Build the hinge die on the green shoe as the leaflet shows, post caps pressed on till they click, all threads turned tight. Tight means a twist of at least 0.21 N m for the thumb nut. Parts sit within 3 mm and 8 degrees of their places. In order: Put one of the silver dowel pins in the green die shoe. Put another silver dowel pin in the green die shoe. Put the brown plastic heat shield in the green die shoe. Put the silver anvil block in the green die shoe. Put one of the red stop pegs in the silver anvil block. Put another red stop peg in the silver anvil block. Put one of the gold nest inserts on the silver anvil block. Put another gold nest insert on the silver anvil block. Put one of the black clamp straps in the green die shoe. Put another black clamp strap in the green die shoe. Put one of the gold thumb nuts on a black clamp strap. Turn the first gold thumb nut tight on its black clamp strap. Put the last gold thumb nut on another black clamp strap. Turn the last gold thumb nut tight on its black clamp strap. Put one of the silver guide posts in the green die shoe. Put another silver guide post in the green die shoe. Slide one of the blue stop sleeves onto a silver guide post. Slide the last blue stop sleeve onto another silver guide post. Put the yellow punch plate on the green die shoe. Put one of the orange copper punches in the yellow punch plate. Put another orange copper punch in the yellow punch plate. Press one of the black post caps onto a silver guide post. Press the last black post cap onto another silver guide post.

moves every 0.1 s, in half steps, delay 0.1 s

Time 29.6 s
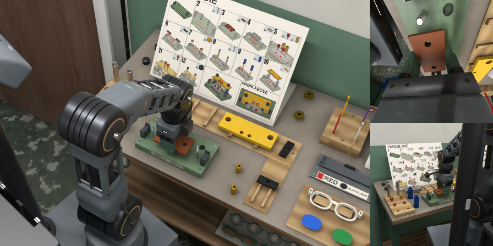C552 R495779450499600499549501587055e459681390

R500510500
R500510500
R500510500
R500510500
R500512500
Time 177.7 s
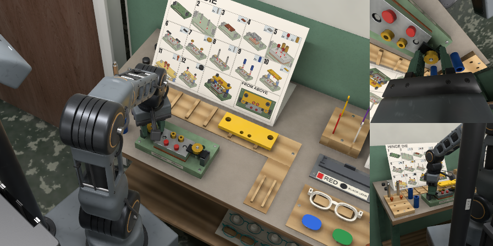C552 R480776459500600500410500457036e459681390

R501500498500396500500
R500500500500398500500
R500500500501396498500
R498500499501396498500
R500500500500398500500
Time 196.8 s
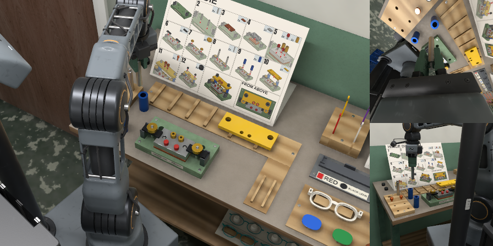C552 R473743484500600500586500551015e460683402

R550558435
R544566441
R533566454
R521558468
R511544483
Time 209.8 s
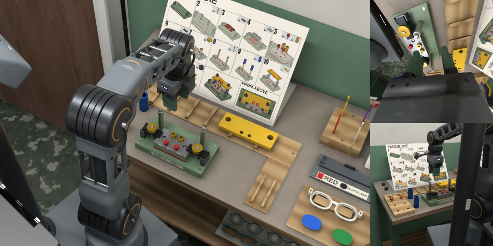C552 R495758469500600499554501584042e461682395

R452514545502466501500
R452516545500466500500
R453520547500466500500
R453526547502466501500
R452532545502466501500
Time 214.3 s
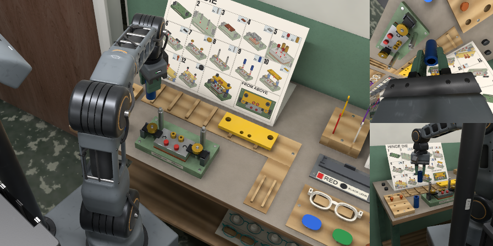C552 R479754478499600500447500585026e461682399

R516484472500464500500
R516486472500466500500
R516488472500466500500
R512494476500470500500
R511500481500476500500
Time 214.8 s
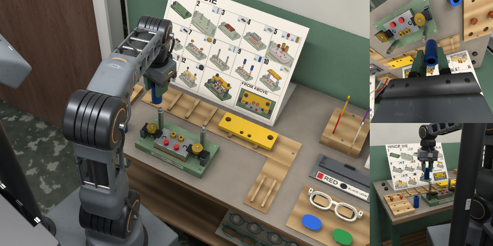C552 R484750471500600500422500562026e460681392

R509506486500482500500
R505508491498488499500
R501506496
hold
hold
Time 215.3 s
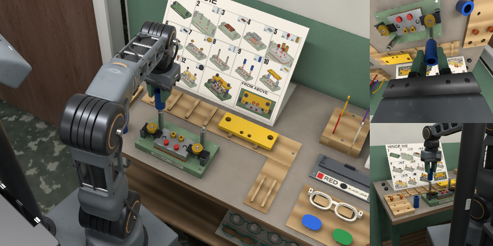C552 R485751467500600499413500550026e459681389

hold
R500502500
R501504498
R501506498
R501508498
R500510500
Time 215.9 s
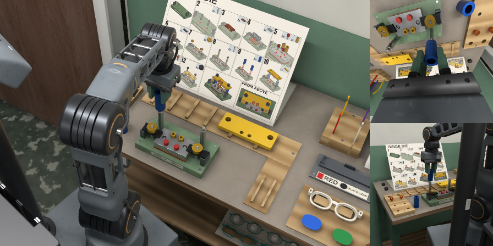C552 R486752467500600499413500550026e459681390

R500510500
R500510500
R500510500
R500510500
R500510500
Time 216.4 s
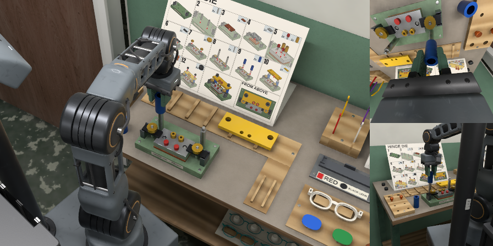C552 R486755467500600499413500550026e459681390

R500510500
R500510500
R500510500
R500510500
R500508500
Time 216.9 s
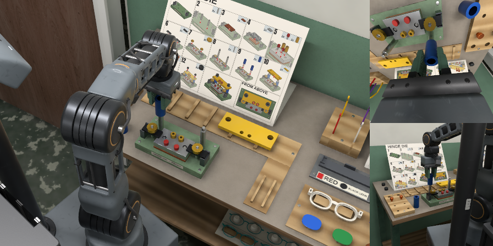C552 R486758467500600499413500550026e459681391

R500504500
hold
hold
R500516500
R500534500
R502552501
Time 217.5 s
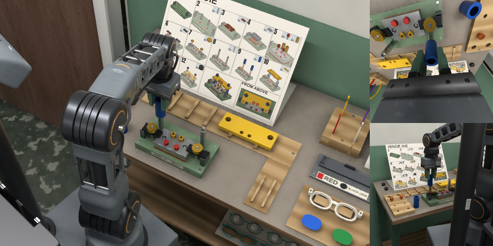C552 R486760467500600499413500550026e460681392

R500560500
R500554500
R500540500
R501524498
R501512498502500501510
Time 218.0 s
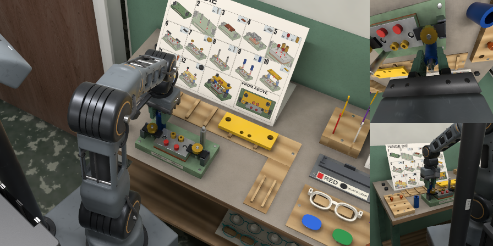C552 R486774467500600499413500550026e462682398

R500504500
hold
hold
R500496500
R500480500
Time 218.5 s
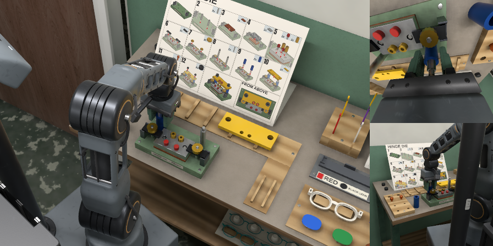C552 R486776467499600500413500550036e462682398

R498458499
R494434501
R482424503500500500506
R452438507
R423464511
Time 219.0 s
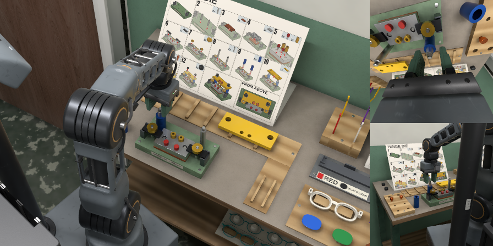C552 R484763467499600500413500550036e460681392

R409508512
R410544511
R428560508
R448558506
R468548504
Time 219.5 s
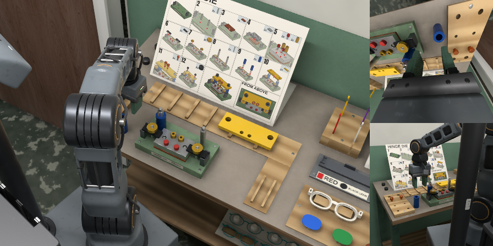C552 R463766470500600500413500550042e459682392

R483536502
R493518499
hold
hold
hold
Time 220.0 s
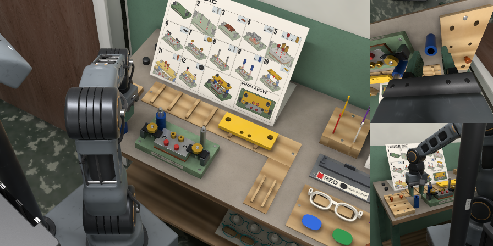C552 R458773470500600500413500550042e459682396

R501512498
R501526498
R500534500
R500532500
R500522500
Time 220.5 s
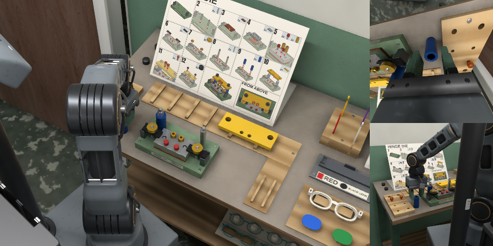C552 R458779470500600499413500550042e459682399

R500510500
R500504500
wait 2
R500498500500500500460
R500498500500500500460
R502500501500500500460
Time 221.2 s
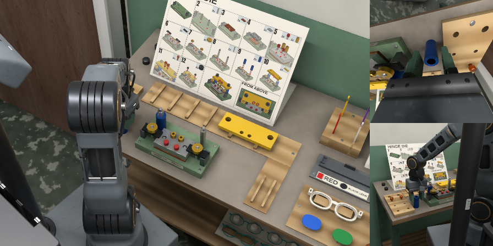C552 R458781470500600500413500550042e459682401

hold
R500500500
R500500500500500500468
R500500500
hold
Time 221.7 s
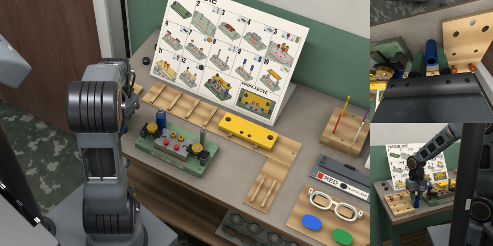C552 R458781470500600499413500550026e459682401

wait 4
R501480498
R503460497
R509438495
R519426495
R536416488
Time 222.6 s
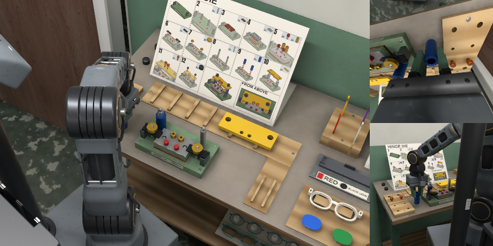C552 R459774470500600500413500550026e459682396

R552418481
R566426477
R577434473
R587446471
R591458469
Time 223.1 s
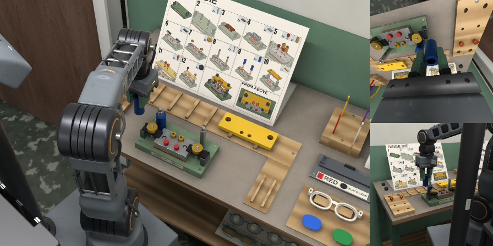C552 R474753465499600500413499550026e458682384

R595468467
R598478467
R601490467
R598502467
R584514471
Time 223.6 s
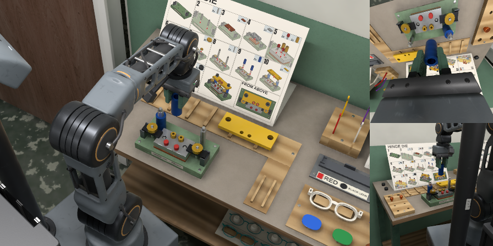C552 R499745456499600500413499550026e456682385

R565524479
R541528485
R521526491500500497500
R507518498
hold
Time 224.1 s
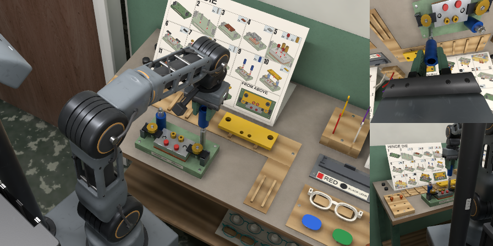C552 R514750451499600500413500550026e459681390

hold
hold
hold
R500500497
R498500496
R498504496
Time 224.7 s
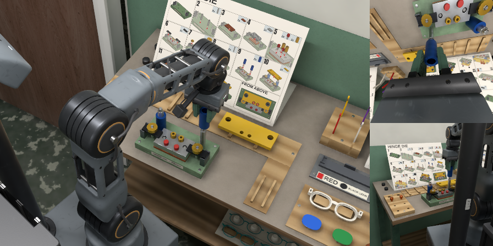C552 R514751451500600500413500550026e459681390

R498508499
R500510500
R500510500
R500510500
R500510500
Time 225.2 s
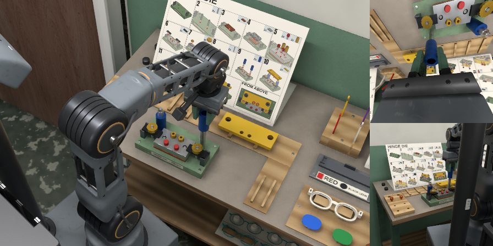C552 R514753451500600500413500550026e459681390

R500510500
R500508500
R500508500
R500510500
R500510500
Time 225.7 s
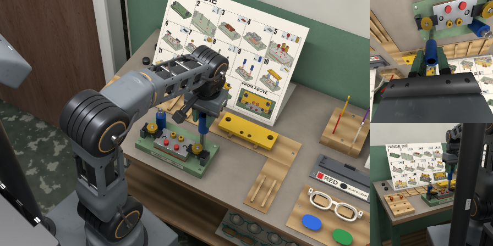C552 R514756451500600500413500550026e460681390

R500510500
R500510500
R500508500
R500504500
hold
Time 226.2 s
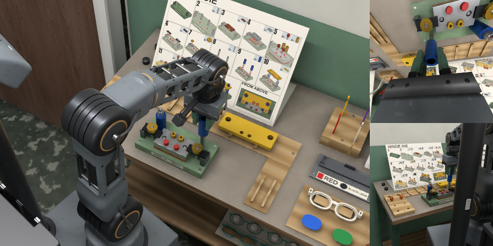C552 R514758451500600500413500550026e460681391

hold
R500516500
R500536500
R500554500
R501560498
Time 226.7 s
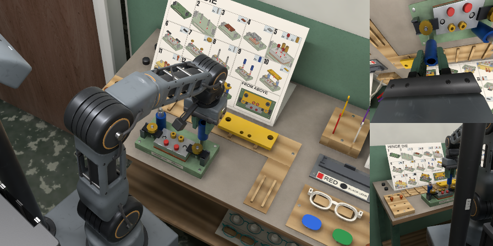C552 R514764451500600499413500550026e461682392

R501552498
R500538500
R500524500
R500512500500500500510
R500504500
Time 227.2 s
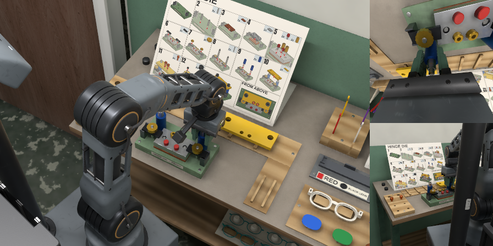C552 R514775451500600500413500550026e465682396

hold
hold
hold
hold
R500498500
R500480500
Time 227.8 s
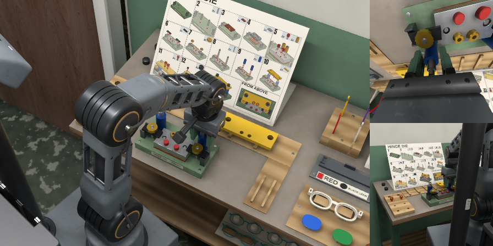C552 R514776451500600499413500550036e465682397

R502460501
R506440502500506500500
R510430503500514500500
R516440508500524500500
R524458512500532500535
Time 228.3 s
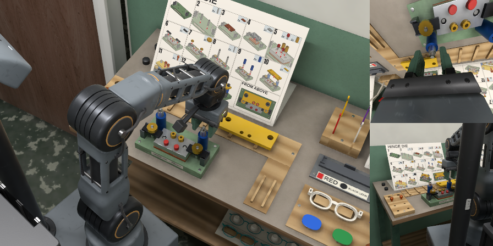C552 R515763451500600500416500554036e462682393

R528476513500536500500
R527488512500536500500
R525496513500536500500
R527502515500536500500
R527506512500536500500
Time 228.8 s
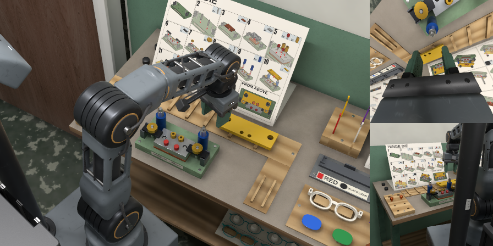C552 R522757455500600500438500578049e466682396

R527510512500536500500
R527512512500536500500
R528514513500536500500
R528516513500536500500
R527518512500536500500
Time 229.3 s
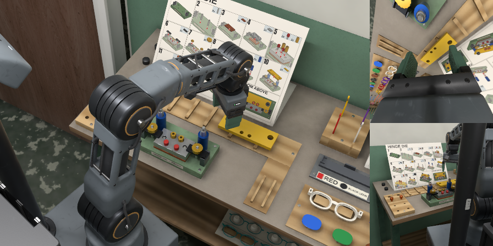C552 R530760458499600499468500595071e472684402

R525520513501536498500
R525522513500536497500
R527524512498536499500
R527528512500536500500
R527530512500536500500
